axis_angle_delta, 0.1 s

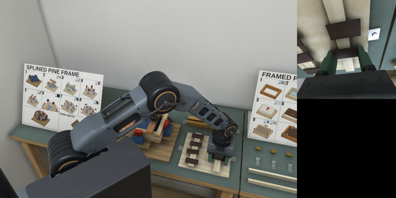R -46 -525 23, 1 0 -100, -78 -63 0, 52. Base. Camera -496 62 882, 68 -41 -61, -55 -84 -4

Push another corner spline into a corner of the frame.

position: 0.0 0.0 0.0; rotation: -0.27 0.65 -0.71 0.7; gripper: 4.2
